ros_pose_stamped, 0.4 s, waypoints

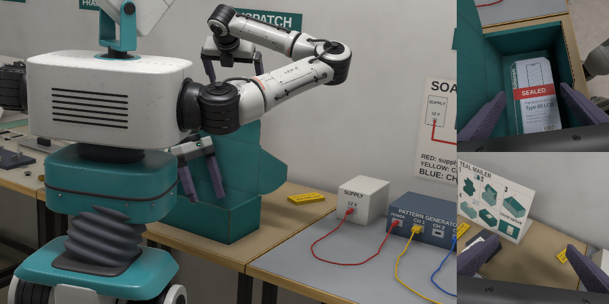R 526 -160 1184, 71 0 -70, 0 -100 0, 128. L 369 -133 877, -14 -38 -91, -93 36 0, 104. Base. Camera -1219 -579 1495, 93 23 -28, 25 -97 5
right_pose: {position: {x: 0.5257, y: -0.1597, z: 1.1838}, orientation: {x: -0.923, y: -0.001, z: -0.384, w: 0.001}}
right_gripper: {position: 0.1280}
left_pose: {position: {x: 0.3693, y: -0.1335, z: 0.8774}, orientation: {x: 0.554, y: -0.806, z: 0.120, w: 0.170}}
left_gripper: {position: 0.1036}
base: {forward: 0.0000, left: 0.0000, turn_left: 0.000}

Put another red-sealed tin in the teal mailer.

right_pose: {position: {x: 0.5249, y: -0.1591, z: 1.1841}, orientation: {x: -0.923, y: -0.001, z: -0.384, w: 0.001}}
left_pose: {position: {x: 0.3579, y: -0.0917, z: 0.9505}, orientation: {x: 0.607, y: -0.765, z: 0.134, w: 0.167}}
base: {forward: -0.0001, left: 0.0000, turn_left: 0.000}
